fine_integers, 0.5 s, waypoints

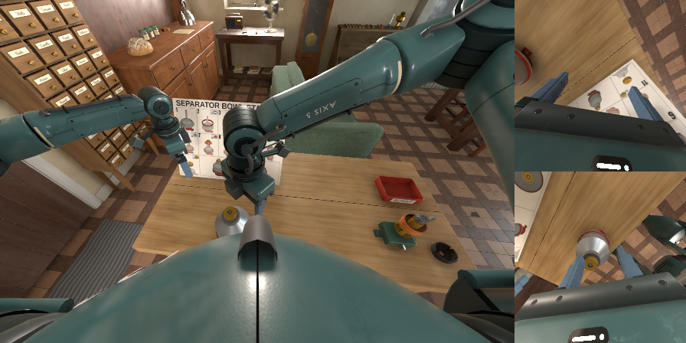R 320 21 201, 1 0 -100, -71 -71 0, 59. L 499 248 152, 0 1 -100, 86 52 0, 110. Base. Head 0 50. Camera 106 0 571, 64 0 -77, 0 -100 0
31955,2124,20066,-29001,12006,-72,5885,49866,24763,15227,-15408,-27343,-74,11000,0,0,0,14,8740

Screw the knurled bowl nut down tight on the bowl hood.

32528,-7571,23030,-29053,11960,-18,10985,49823,24757,15254,-15448,-27437,67,11000,-26,-20,-1,23,8737
